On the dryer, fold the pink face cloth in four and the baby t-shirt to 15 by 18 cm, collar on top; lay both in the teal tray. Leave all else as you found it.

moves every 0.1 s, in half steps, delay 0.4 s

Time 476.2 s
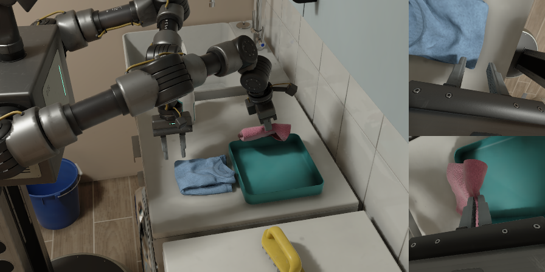C537 R540720543520595522518519403007e475646489 L472737532504598479402500482039e471648604

R506520472494500499500
R506520472492500500500
R505520473492500500500
R505520473493500497500
R505520473493500497500
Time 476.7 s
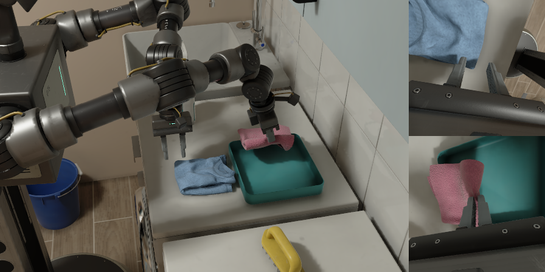C537 R542725536522596517518513402006e476647487 L472737532504598479402500482039e471648604

R503518477
R503514485496500499500
R503506493
hold
hold
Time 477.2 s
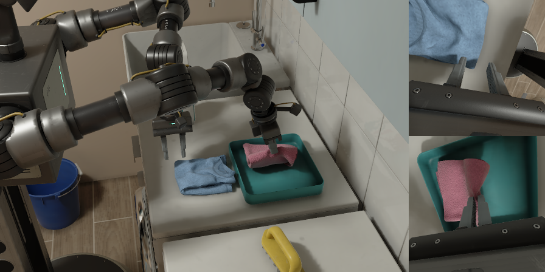C537 R543731529523597511518506402006e477649485 L472737532504598479402500482039e471648604

hold
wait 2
R501502496
R502506489498500500500
R505512483
R504516479498500500500
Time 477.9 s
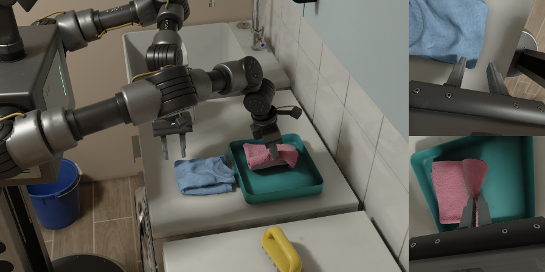C537 R543732527523597509518505402006e477650484 L472737532504598479402500482039e471648604

R506516478496500501500
R506516478e505518493
R504516481
R504516479498500498500
R504516479496500499500
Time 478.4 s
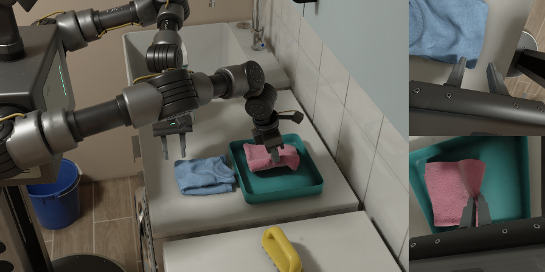C537 R544735524523597508518504402006e478651483 L472737532504598479402500482039e471648604

R504516479
R506516478
R506516478498500498500
R504516481
R503516483
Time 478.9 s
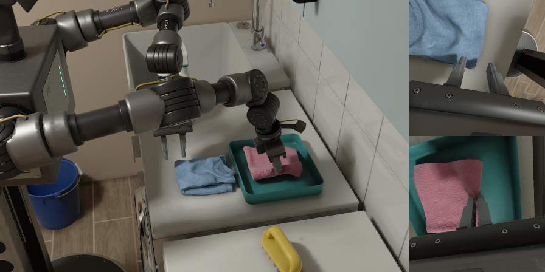C537 R545739518523597506518502402006e479654480 L472737532504598479402500482039e471648604

R501516487498500500500
R500514492
hold
hold
hold
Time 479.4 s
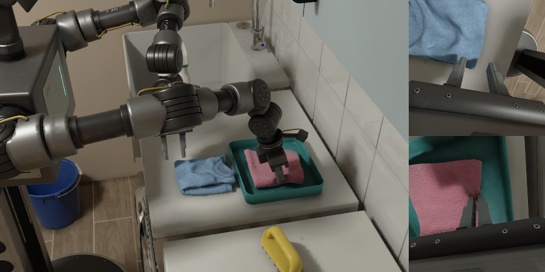C537 R547743514524597505518500402006e480657477 L472737532504598479402500482039e471648604

R500498500500500500510
R502496500500500500521
R502494498
R500490498500500500513
R499478496
R499466496
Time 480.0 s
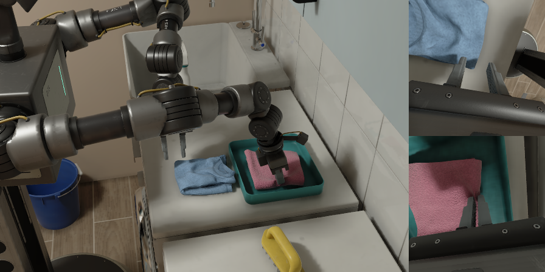C537 R547744513523597504518500402011e480658477 L472737532504598479402500482039e471648604

R500454498
R498450500500498500500
R496458501500494498500
R492466502502488498504
R486468501503480495500
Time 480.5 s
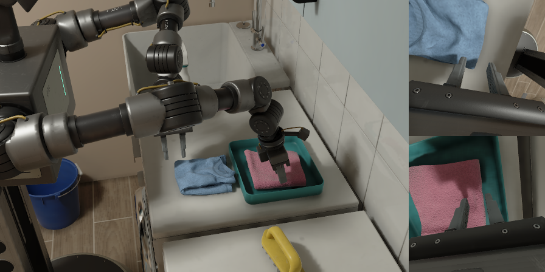C537 R547739512524597504518500402031e480655476 L472737532504598479402500482039e471648604

R482462502503476493500
R480460502503474493500
R480460502503474493500
R480460504503474493500
R482462504503476495500
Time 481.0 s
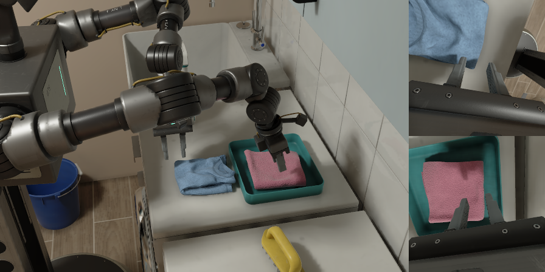C537 R545729513526596508528500404035e479646471 L472737532504598479402500482039e471648604

R486468501503480495500
R488476500502484498503
R492486502
hold
R500500500502500500500
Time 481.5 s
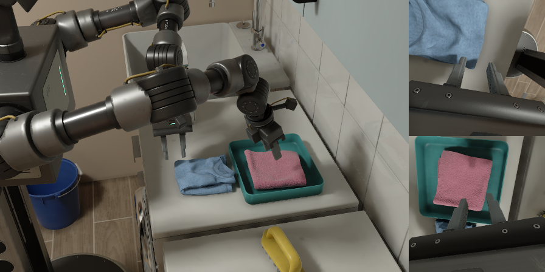C537 R540718513529594516549500413035e478636460 L472737532504598479402500482039e471648604

hold
hold
R500500500
hold
hold
